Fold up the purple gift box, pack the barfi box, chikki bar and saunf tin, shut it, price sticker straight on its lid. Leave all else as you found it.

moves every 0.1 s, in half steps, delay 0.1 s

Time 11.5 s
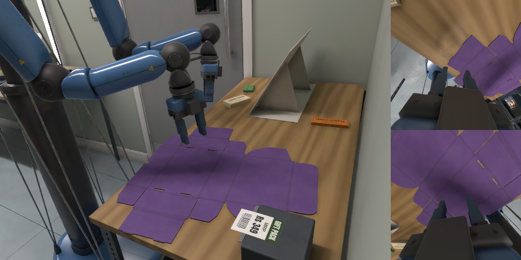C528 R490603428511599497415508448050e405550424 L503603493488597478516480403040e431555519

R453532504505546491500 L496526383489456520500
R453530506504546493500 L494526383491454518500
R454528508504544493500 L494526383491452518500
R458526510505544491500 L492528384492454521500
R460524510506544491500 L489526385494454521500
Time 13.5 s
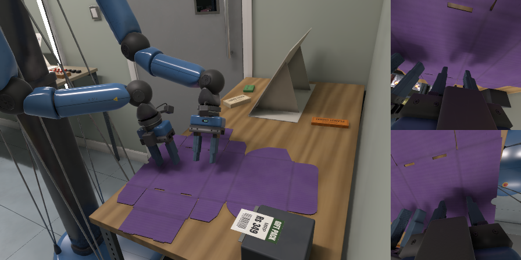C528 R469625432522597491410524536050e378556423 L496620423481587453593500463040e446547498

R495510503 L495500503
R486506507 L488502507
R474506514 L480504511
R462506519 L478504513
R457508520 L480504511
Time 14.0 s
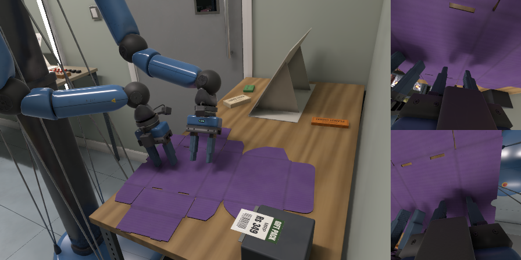C528 R466626434523597491410525536049e376556423 L493620425481587454593500463040e444549500

R464508517 L480504511
R468504512 L480502511
R470494511 L478504511
R459490506499500498500 L485510509
R443492497497500489500 L493524504
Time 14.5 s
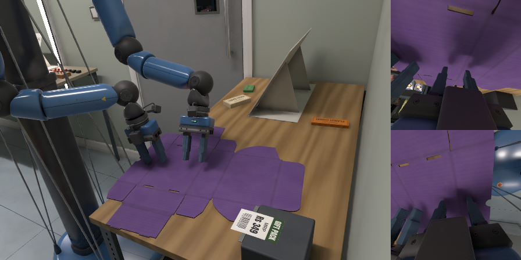C528 R457625438523597491410525535050e369556421 L488622428481587454593500463040e438551504

R426496491494500482500 L498528499
R422496490493500480500 L498526499
R442498493493500486500 L500518500
R476500498 L499514502
hold
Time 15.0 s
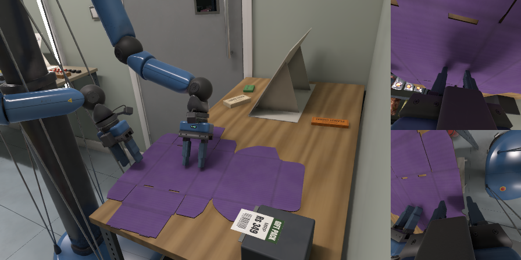C528 R439624437536592485414539534050e349552411 L487626428482586453593500463040e439551503

hold
R502500499
R498502501
R495506509501502498500
R502516509501504498500
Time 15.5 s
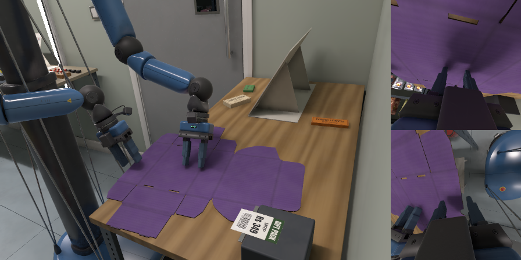C528 R439624437536592485414539534050e349552411 L487626428481586453593500463040e439551503

R515530498
R525530490
R530516487
R525496490
R514482495
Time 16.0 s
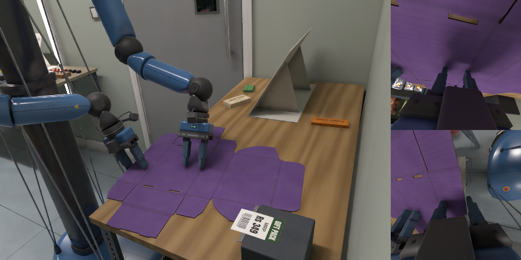C528 R444630436536592485415539535051e353553413 L487626428481586453593500463040e439551503

R509470496
R512460495
R519456493
R527454491
R537452487
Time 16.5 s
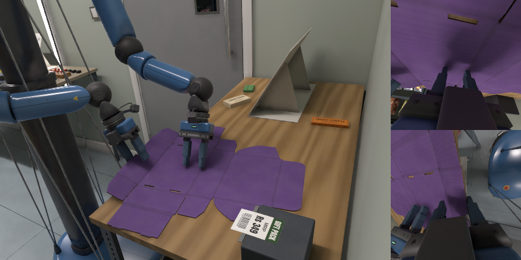C528 R446621435536592485415539535051e352553414 L488626428481586453593500463040e439551503

R546456483
R551466480
R555478480499500496500
R556490478498500493500
R556500478497500489500
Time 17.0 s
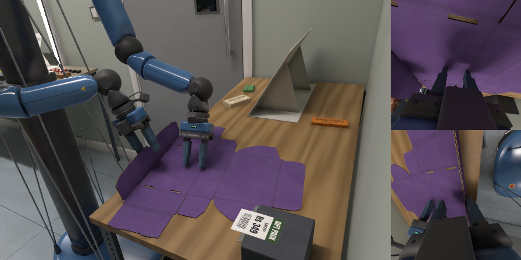C528 R458612430537592485415540535051e358555419 L488626428482586453593500463040e439551503

R549510480495500486500
R539516486493502486500
R525514490494502490500
R516510494497500495500
R505498497
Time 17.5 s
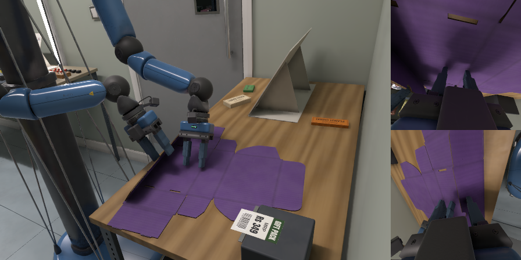C528 R467614426545587481420549534051e363555420 L488626428482586453593500463040e439551503

R491478504
R481458509 L498506506
R472442511 L501492513
R466440510503502497490 L502474525503496497500
R461452506510506494500 L500456537507492489500
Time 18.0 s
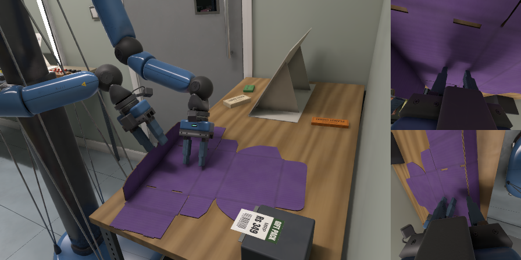C528 R463604428546587481420550533050e359555419 L488625430482587453593500464040e438551504

R454472494514508493500 L486454554510488484500
R447496475514510493500 L465462567513484483500
R442510460512510495500 L454468581520484480500
R439516451504508501500 L450466594528486474500
R437518448492506508500 L448466602531488469500
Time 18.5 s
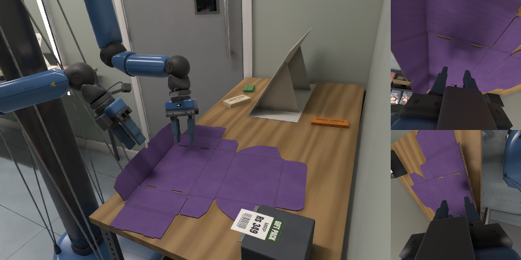C528 R449601422549586487426549545041e343551417 L481614449503594465596488475040e420556518

R435514449479506515500 L444466603536492466500
R441516457469506523500 L440472600541494463500
R459524466462506527500 L439482596541498461500
R481528472465504524500 L457498577539500461500
R497526479475502516500 L486516552534502466500
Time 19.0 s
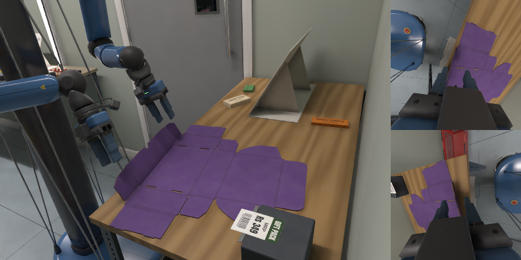C528 R434607410532587463419545538041e337548415 L465606476537593500589464472040e402552542

R504518486487502509500 L503522528525502476500
R503508495 L504512509
hold
L498500499
hold
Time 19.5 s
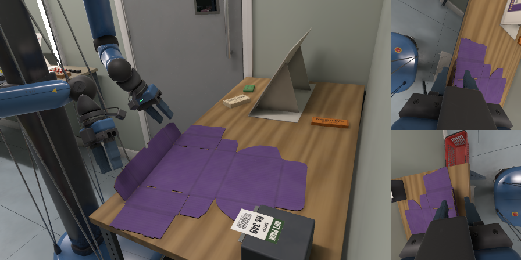C528 R434610408526586456417543535041e342550415 L465609481551585512583456465040e405551548

hold
hold
L500502500
R500500500
hold
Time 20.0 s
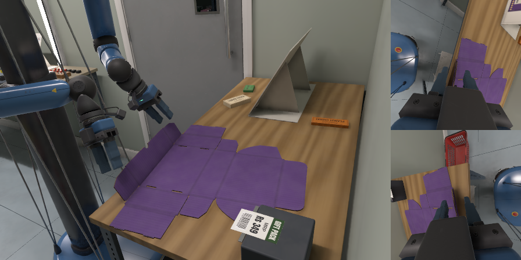C528 R434610408527586456417544535041e342550415 L465610481551585512583456465040e405551548

hold
R511522482497498497486 L513522499499498496486
R523544467496496493500 L525544498498496493500
R523544469 L527542501
R514532479 L520532503500498500500
R507520489 L512520503
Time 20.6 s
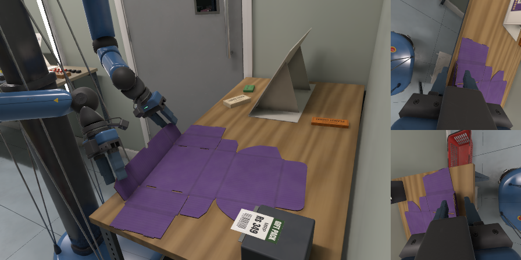C528 R438617403530584455418547532041e343551418 L469617481553584512582453467035e405552545

R503510495500500500472 L506510502500500500474
R501504498
hold
hold
R502500501500498500500 L501500498500502500500
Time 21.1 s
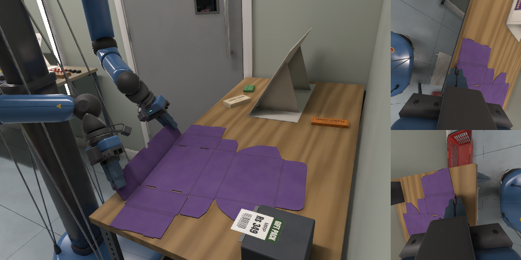C528 R439620401530584455418547532006e344551419 L471620482553584513582453468006e405552544

R505498497495490503500 L505496497505510497500
R511494497488478505500 L510492494509522496500
R521490497481460507500 L518490488520540493500
R530484498472442511500 L524484481529558491500
R538482504465426515500 L527482470534574488500
